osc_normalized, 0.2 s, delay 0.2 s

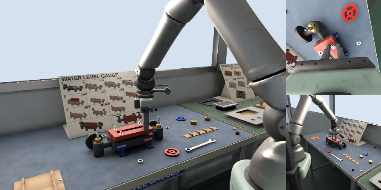R 406 -305 942, 0 0 -100, -20 98 0, 21. Camera 321 472 1262, 12 -96 -24, -99 -12 0

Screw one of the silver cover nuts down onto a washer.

[0.000, 0.000, 0.000, 0.006, 0.000, 0.701, 0.62]
